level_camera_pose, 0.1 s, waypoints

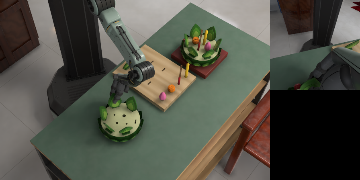R -101 1385 945, -37 86 -37, -20 31 93, 3, tips 19 42 149, 31 63 150, 8 66 150, -14 52 68. Base. Camera 1480, -1 81 58, 100 1 0
R475846486463586463480531593003t500500500i500500500m500500500r500500500 B500500500

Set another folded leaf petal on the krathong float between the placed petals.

R475847486463586463480531593000t503519494i498490496m500491496
